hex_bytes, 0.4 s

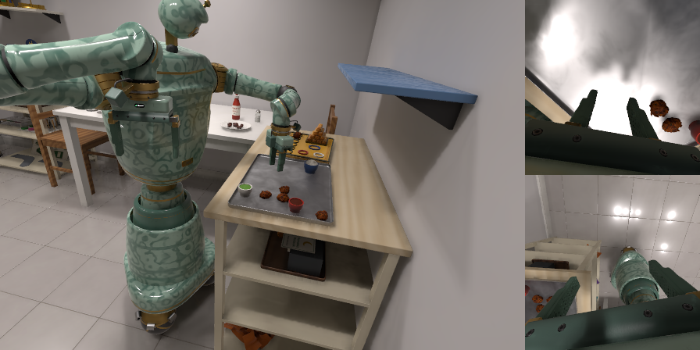R -239 239 568, 0 100 0, -100 0 -10, 110. L 83 397 903, -1 100 1, 47 1 -89, 48. Base. Camera 460, 4 44 90, 100 -8 0

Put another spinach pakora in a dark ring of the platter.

8008008008008008000004DAB508217FE8077FA90D800800800
